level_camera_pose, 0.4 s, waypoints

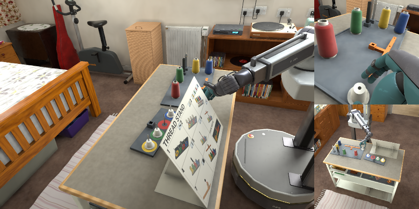R 189 654 907, -49 87 7, 15 1 99, 44, tips 15 18 121, 24 77 123, 6 77 123, -8 31 78, -18 32 70. Base. Camera 703, -5 59 81, 100 8 0
R547664477451587507515501599044t500500500i500500500m500500500r500500500l500500500 B500500500

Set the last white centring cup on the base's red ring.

R545667477451587507515501599044t500501500i500499500r500500499
